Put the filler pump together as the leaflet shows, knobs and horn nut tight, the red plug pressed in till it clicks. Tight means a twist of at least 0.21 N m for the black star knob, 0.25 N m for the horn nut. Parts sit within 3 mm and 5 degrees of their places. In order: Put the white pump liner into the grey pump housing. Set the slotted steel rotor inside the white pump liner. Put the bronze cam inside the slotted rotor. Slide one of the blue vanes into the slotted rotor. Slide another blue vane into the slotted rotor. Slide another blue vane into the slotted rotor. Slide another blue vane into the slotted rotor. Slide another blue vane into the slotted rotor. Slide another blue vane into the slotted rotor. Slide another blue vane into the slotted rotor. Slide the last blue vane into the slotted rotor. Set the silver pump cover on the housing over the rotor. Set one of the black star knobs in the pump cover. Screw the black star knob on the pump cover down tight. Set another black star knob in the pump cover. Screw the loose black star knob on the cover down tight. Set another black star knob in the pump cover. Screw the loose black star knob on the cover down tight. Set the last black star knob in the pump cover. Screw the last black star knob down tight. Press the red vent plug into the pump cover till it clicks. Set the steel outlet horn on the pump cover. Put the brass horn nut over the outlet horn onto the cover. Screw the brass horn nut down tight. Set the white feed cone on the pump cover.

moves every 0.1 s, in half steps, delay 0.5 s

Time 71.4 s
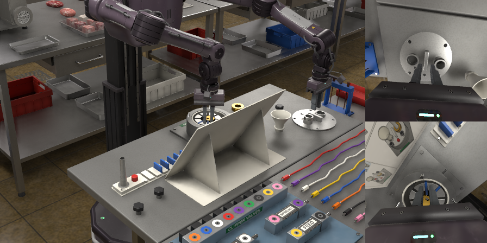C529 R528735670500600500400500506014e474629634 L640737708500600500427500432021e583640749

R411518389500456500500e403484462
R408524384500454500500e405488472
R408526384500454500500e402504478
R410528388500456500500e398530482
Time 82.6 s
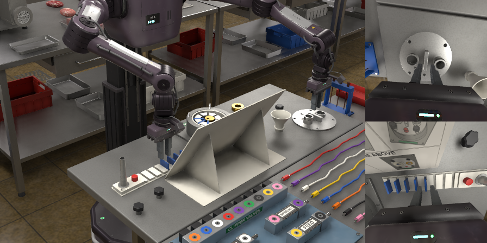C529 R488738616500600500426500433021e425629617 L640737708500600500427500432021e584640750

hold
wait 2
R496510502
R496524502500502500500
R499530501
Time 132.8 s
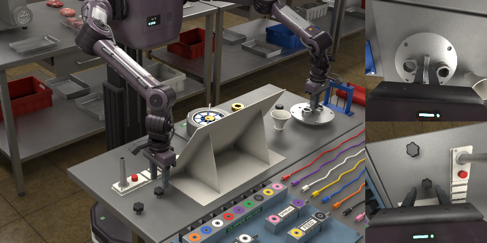C529 R485738576500600500438500578050e433631617 L638739707500600500428500431012e585638752

L490460502
L484430500
L461400492
L433390486500502500500
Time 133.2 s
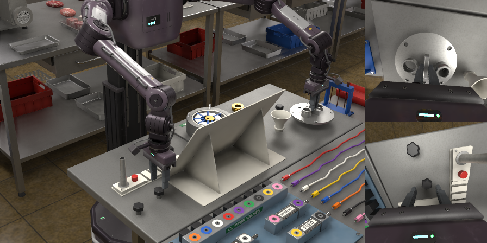C529 R486738576500600500438500578050e433631617 L637739707500600500428500431012e585637753

L405416477
L384456472e500476521
L371482468e499480504
L370488465500502500500e500486494
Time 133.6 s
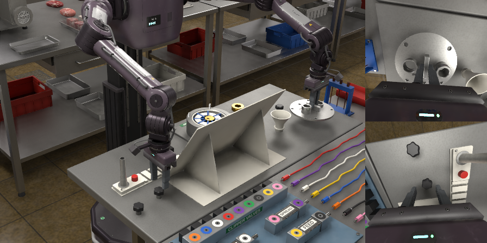C529 R486738576500600500438500578050e433631617 L636733707500600500428500431012e586634756

L368490465e499494480
L369488467499504501500e498496472
L369486467e496486456
L369486467e494484444
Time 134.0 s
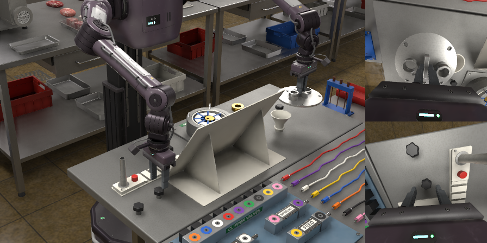C529 R485738576500600500438500578050e433631617 L618718702500600500427500431012e586625766

L368490468e490492433
L368490468e485494423
L369488467500504503500e478484413
L373490468e472488411
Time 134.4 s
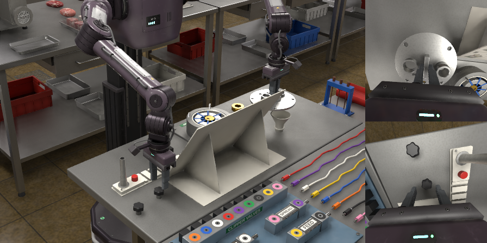C529 R485738576500600500438500578050e433631617 L589718695501600500427501432012e586624765

L385492473500502500500e468500415
L404494479e466508424
R499496504 L433498486e474502448
L461502492
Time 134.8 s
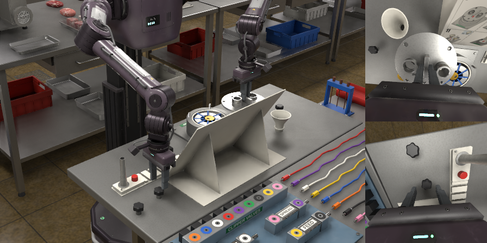C529 R485738576500600500438500578050e434631617 L561718687501600500426500432012e584621751

L484502500
L497496503
hold
hold
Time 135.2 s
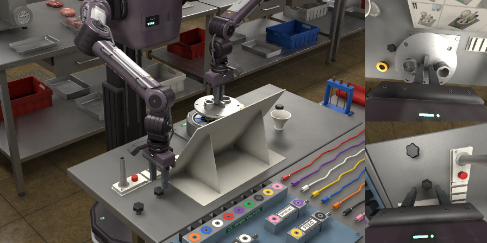C529 R485738576500600500438500578050e434631617 L535718680501600501425501434012e578621733

hold
hold
hold
L502490504
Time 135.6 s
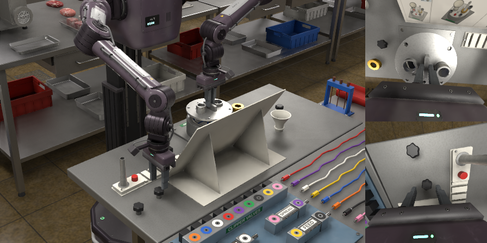C529 R485738576500600500438500578050e434631617 L530721679500600500425500434012e576622729

L504492504
L503492505
L502490504
hold
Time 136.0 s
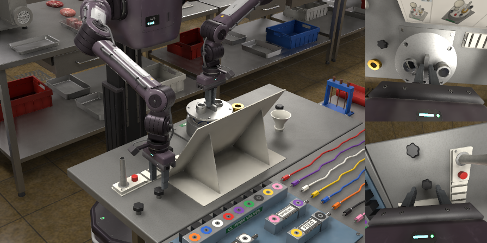C529 R485738576500600500438500578050e434631617 L530721679500600500425500434012e576622729

hold
R498514506 L499494504
R498530509 L498500506
R499538507499500499500 L498506506
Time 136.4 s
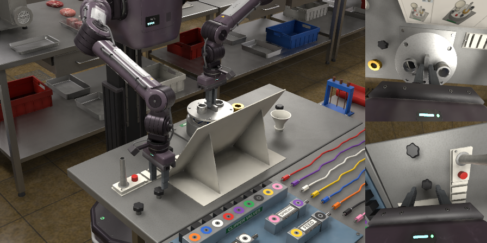C529 R485738576500600500438500578050e434631617 L531721679500600500425500434012e576623729

R502534504 L500506503
R499520504 L500510503
L499514504
L500516503
R499496504 L500508503
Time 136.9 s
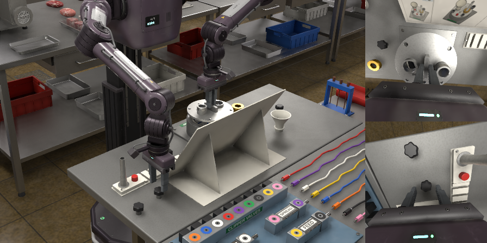C529 R485742576500600500438500578050e434633617 L531722679500600500425500434012e576623729

hold
hold
hold
hold
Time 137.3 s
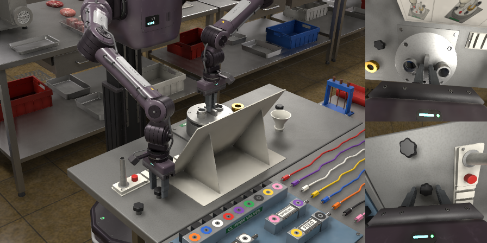C529 R485747576500600500438500578050e436637618 L531727679500600500425501434012e576626728

hold
R499496507
hold
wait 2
R499496504500500500460 L500502503499500499510
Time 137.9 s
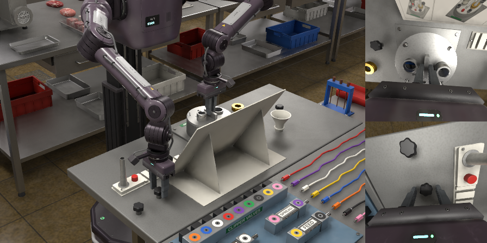C529 R485747576500600500438500578050e435636618 L531729679500600500425500434012e576627728

R499496504500500500460 L500502503499500499509
R500498503500500500460
hold
R500498503500500500460
R499496504499500501468 L499498504
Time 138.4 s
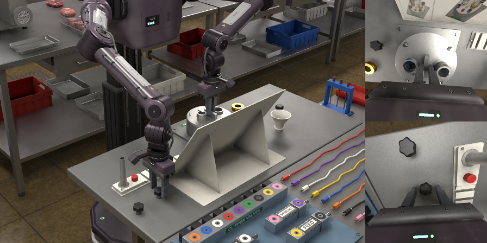C529 R485747577501600500438500578050e435636618 L531729679500600500425500434012e576627728

hold
R499496504500500500500
hold
hold
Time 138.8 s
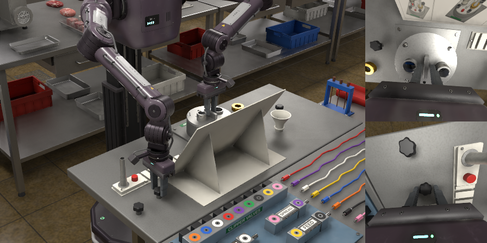C529 R485747577501600500438500579032e436637618 L531730679500600500425500434021e575628728

R500498503
hold
hold
R499470504 L500476503
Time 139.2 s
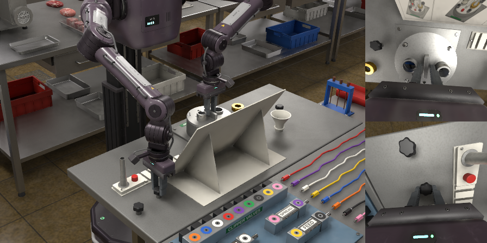C529 R485747577500600500438500578031e436636618 L531730679500600500425500434021e575628728

R499438504 L500454503
R498404506500498500500 L503460505500498500500
R494386513500492500500e472438499 L509476511500492500529
R483400528500476500500 L530488524500474500500
R469432547500458500500 L556496536500454500500
R456466568500438503500 L585500554499430501500e535500584
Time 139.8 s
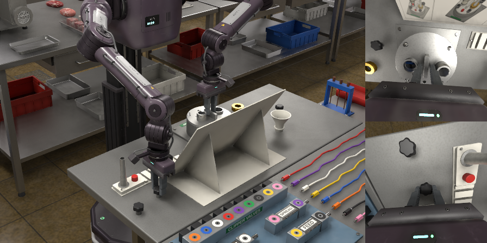C529 R485745577500600500438500578031e435635618 L531728679500600500425500434021e576627728

R451488582500422503500 L608500569500412500500
R453498592500412500500 L619498576500402500500
R455500593500408500500e436512515 L621498578500398500500
R460498590500408500500 L622498576500396500500
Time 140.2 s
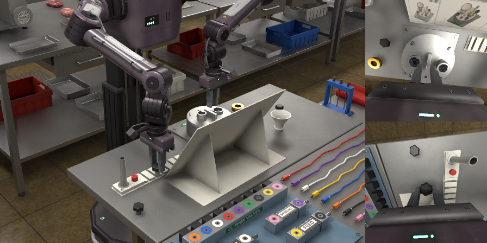C529 R483723579501600499431501573031e425623617 L534722681501600500432500427021e578624733

R468498587501408501500 L623498575500396500500
R478500585500408503500 L625500576500398500500e489502584
R485500583499408501500 L621504575501400499500
R492498581500408500500 L609512567501408499500
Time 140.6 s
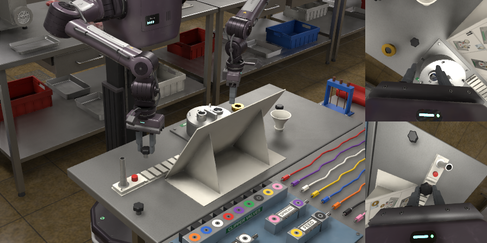C529 R473719596500600499403500524031e409618620 L557722695500600500489500401050e586625757

R498500581501408501500 L591530560500422500500
R505500579501408501500 L565552541499446499500
R510500576500408500500 L538568523501468499500
R520500574500408500500 L516558509501484499500
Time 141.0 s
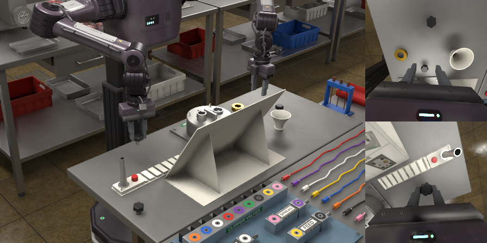C529 R466719616500600499411500454031e399620623 L584722712499600500564500423050e585627781

R525500571501408501500 L501536501
R533498572501408501500 L497516500
R538498571500410500500
R548498569500408500500e609484492
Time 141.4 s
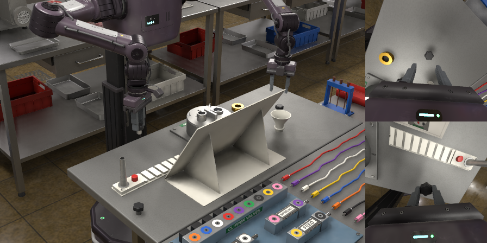C529 R466719634500600499463499407031e399620623 L605729724499600499596500473050e583630789

R555500565500408500500e615484500
R562500563500410500500e612488509
R568500563503410500500e615490521 Le504496493
R576498559500408500500
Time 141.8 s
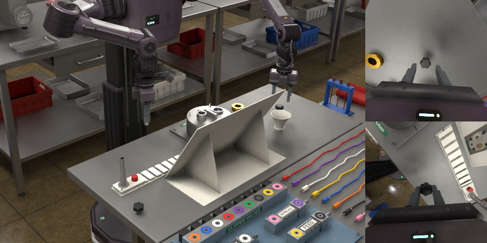C529 R472719650500600499534500406031e413618619 L607738725500600500598500480050e584633786

R580498558500410500500
R577502552500418500500
R571504544501430499500e576486546 L496498502
R550508528501450499500e553488536
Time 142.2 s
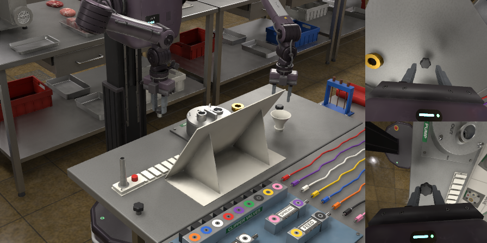C529 R484719664500600499587500451031e438615619 L607738725500600500598500480050e584633786

R529510515500470500500e534496525
R512508508501486499500
R500506500
hold
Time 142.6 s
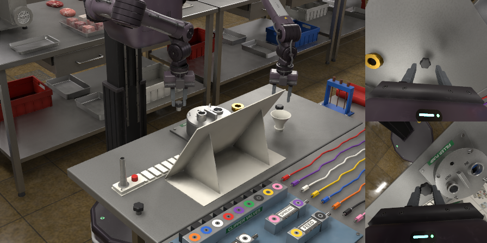C529 R502720677500600499599501517031e463613628 L607738725500600500598500480050e584632786

hold
hold
hold
hold
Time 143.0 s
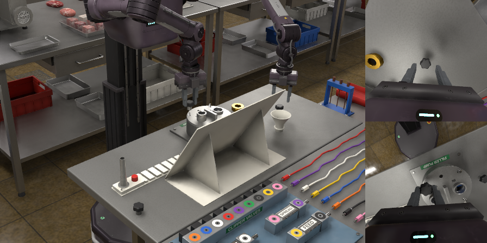C529 R511722682500600500591500543031e471612634 L607738726500600500598500480050e584633786

R496500499 L496498499
L494498498
R496500499
hold
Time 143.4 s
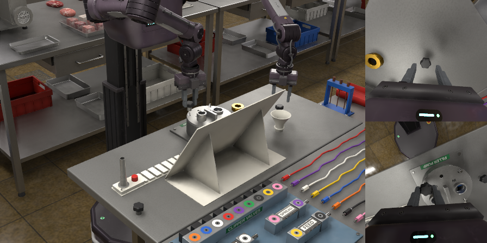C529 R511722681500600500591500542031e471612634 L607738725500600500598500480050e584633786

hold
R497502500
R497508497
R497512497
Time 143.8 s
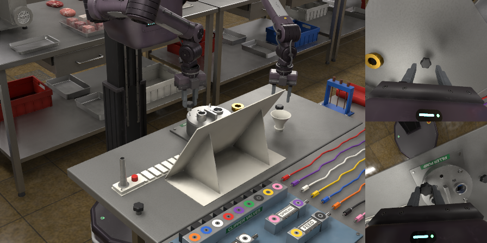C529 R511723681500600500591500542031e471612633 L607738725500600500598500480050e584633786

R497514500
R497514500
R497512500
hold
hold
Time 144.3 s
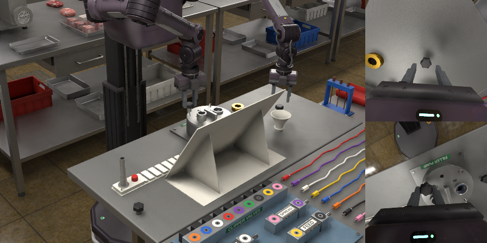C529 R511724681500600500591500542031e471613633 L607738725500600500598500480050e584633786

hold
R497504503500550500500
R496504504500600500500
R496504504500614500500
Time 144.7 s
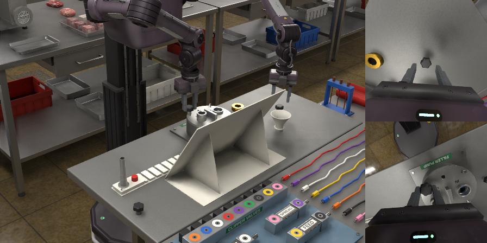C529 R511726681500600500591500542031e472615633 L607738725500600500598500480050e584633786

R498504506501616499500
R498504506501616499500
R499504504501616499500
R499504504501616499500
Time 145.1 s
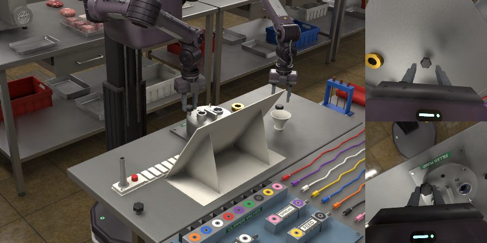C529 R510726681500600500596500528031e471616633 L607738725500600500598500480050e584633786

R499504504501618499500e494532495
R500504503500618497500e497514497 Le504498490
R500504503500616497500e503504500
R500504503500616497500e500510500
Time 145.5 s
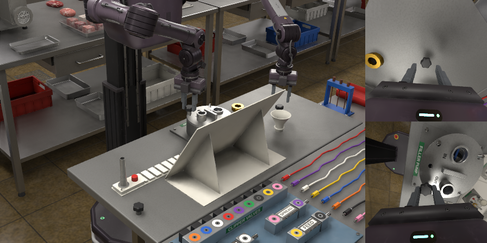C529 R510726681500600499583500444031e469624630 L607738725500600500598500480050e584633786

R500504503500618497500e501500501 Le501500496
R499504501500618497500
R500504500500616497500e501506499
R500504500501616499500e503500500
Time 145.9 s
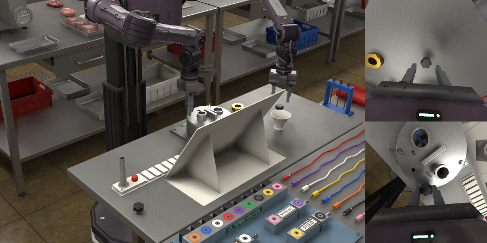C529 R510726681499600500509500400031e468629629 L607738725500600500598500480050e584632786

R500504500501618499500e501506501
R497504500500618497500e503502500
R497504500500616497500e500506500
R497504500500616497500e503500500
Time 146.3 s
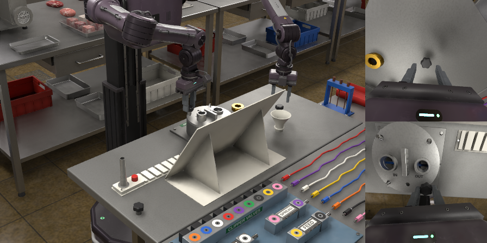C529 R510727681500600500428500431031e468629629 L607738725500600500598500480050e584632786

R497504500500616497500e501502499
R497504500500616497500e504502501
R496504502500616497500e503504500
R496504502499618499500
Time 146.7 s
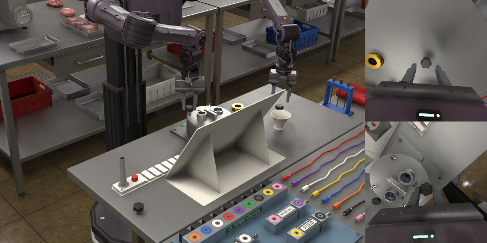C529 R510727681500600500403500523031e468629629 L607738725500600500598500480050e584632786

R496504502500610500500e496522496
R496504502501566499500
R495504503500522500500
hold
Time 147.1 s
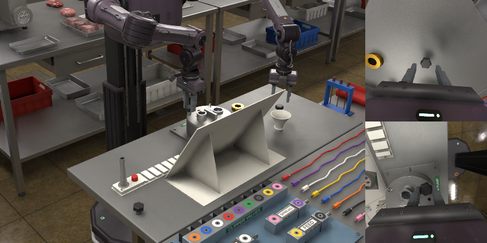C529 R511727681500600500456500590031e468629629 L607738725500600500598500480050e584632786

R495504503500502500500
hold
hold
R495504503500500500510
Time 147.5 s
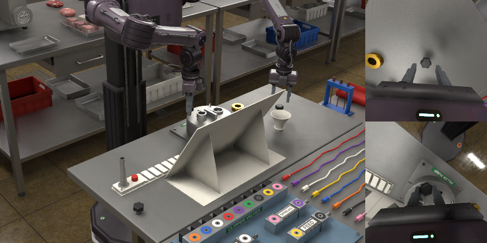C529 R511727681500600500516500599031e467632628 L607738725500600500598500480050e584633786

R495504503500492500509
R495504503500452500500
R495504503500408500500
R495504503500388500500e509472505
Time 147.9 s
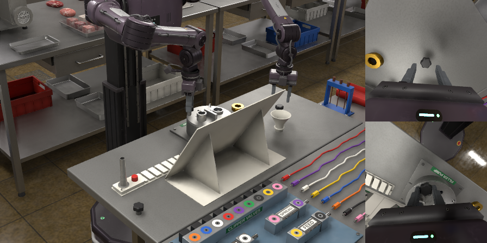C529 R511727681500600500518500598031e467632628 L607738725500600500598500480050e584633786

R497500500500384500500 Le502500491
R499498499500384500500
R497500500500384500500
R497498500499384499500e512466513
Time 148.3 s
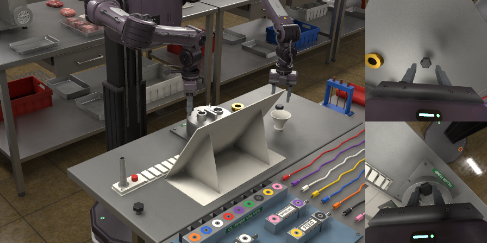C529 R511727681500600500493500600033e467631628 L607738725500600500598500480050e584633786

R496498502499384499500
R497498500500386500500
R497498500500386500500e511470515
R497500500500384500500
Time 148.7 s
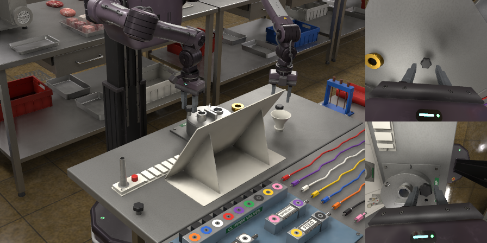C529 R510727681500600500418500557040e469625630 L607738725500600500598500480050e584633786

R497500500500384500500e512468519
R497498500500386500500
R497498500500386500500
R497500500500384500500e514466526
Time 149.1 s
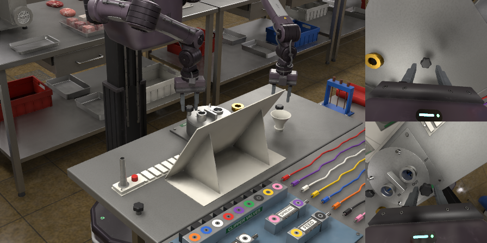C529 R510727681500600500404500473040e471618632 L607738725500600500598500480050e584633787

R497500500500386500500
R497498500500386500500
R496498502500384500500
R497498500500384500500e513468533
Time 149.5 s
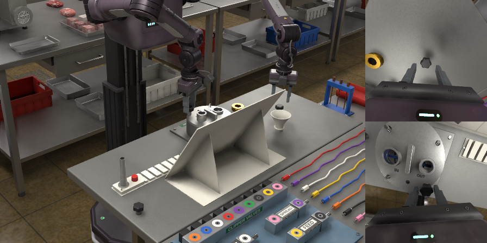C529 R510727681500600500461500408040e474611636 L607738725500600500598500480050e584633786

R497500500500386500500
R497500500500386500500e510482525
R497498500500386500500e505490512
R497498500500386500500e500502500
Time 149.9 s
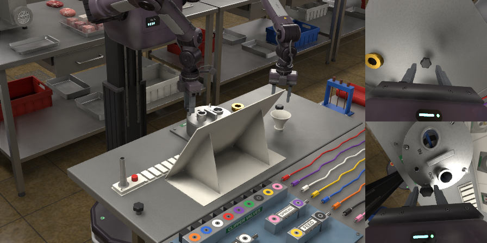C529 R510727681500600500556500417040e477602644 L607738725500600500598500480050e584633786

R496500499500392500461
R496500499500432500500
R497498500500484500500
R499498501500546500500
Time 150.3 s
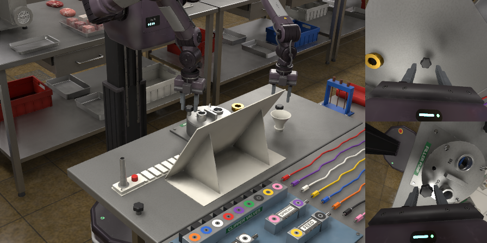C529 R510727681500600500598500480040e479597649 L607738725500600500598500480050e584633786

R499500501500594500500
R497500500500612497500
R497500500500616497500
R497500500501616499500
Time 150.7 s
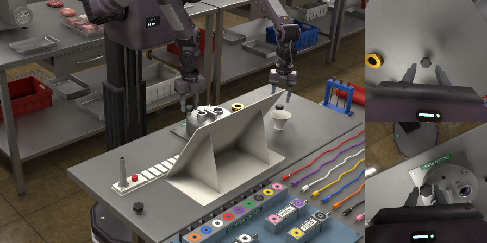C529 R510727681500600500591500541039e479596651 L607738725500600500598500480050e584633786

R497500500501616499500
R496500502500614497500e492532476
R496500502500616497500
R496500502501616499500
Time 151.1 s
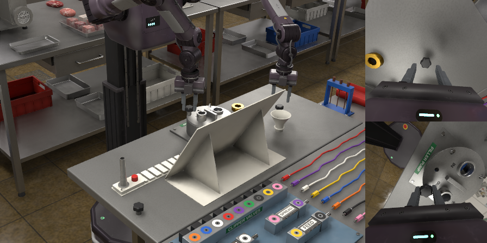C529 R510727681500600500596500474031e477600645 L607738725500600500598500480050e584633786

R496498502501614499500
R496498502499614499500e494528486
R495498503499616499500
R495498503500616497500
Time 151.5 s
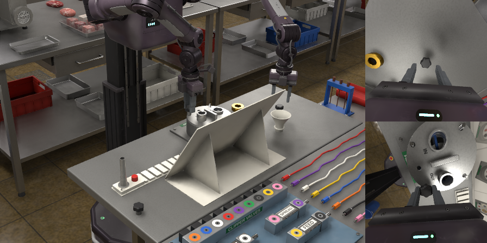C529 R511727681500600500540500408031e475608639 L607738725500600500598500480050e584633787

R496498504501614499500
R496498504501614499500e494530492
R496498504501616499500
R496498504501616499500
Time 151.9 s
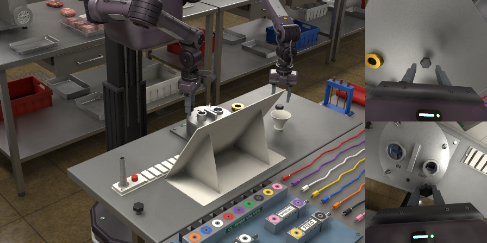C529 R511727681500600500454500411031e472615634 L607738725500600500598500480050e584633787

R498498506501614499500e494530495
R499498504501614499500
R499498504500616497500e496520496 Le504502490
R499500504500616497500e500500500 Le504502490
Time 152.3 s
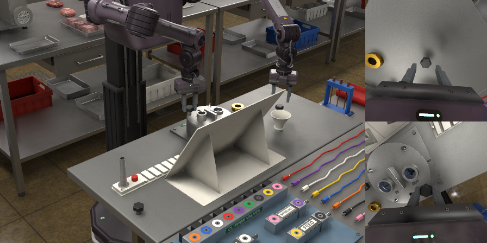C529 R510727681500600499402500480031e470623631 L607738725500600500598500480050e584633787

R499500504500614497500
R500500503500614497500e501496501 Le501502496
R500500503500608497500
R500498503500566497500e499500499
